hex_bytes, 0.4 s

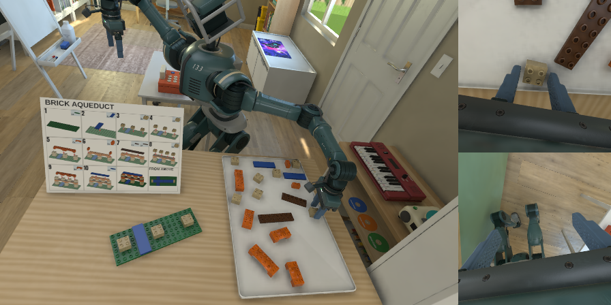R -406 452 1068, 0 100 0, -58 0 82, 110. L 437 694 531, 0 100 0, 5 0 100, 42. Base. Camera 1526, 11 66 74, 99 -17 0

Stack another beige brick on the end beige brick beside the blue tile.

8008008008008008000007FE80184C800800800FE5800800800
